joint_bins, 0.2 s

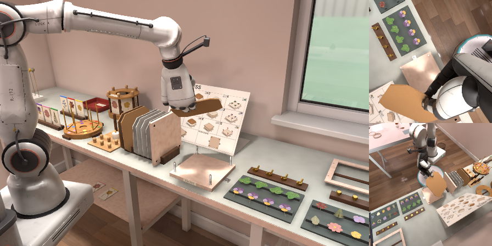R joints 56 -3 105 -9 75 91, 431 -406 317, 80 0 -60, -58 -19 -79, 0, tips 21 55 176, 23 75 178, 9 64 89, -15 61 80, -31 60 72. Torso joints 477. Base. Camera -538 -651 664, 88 25 -39, 27 -96 -2

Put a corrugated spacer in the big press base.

148 119 172 188 85 133 0 128 128 128 128 128 128 128 128 128 128 128 128 128 128 128 128 128 128 128
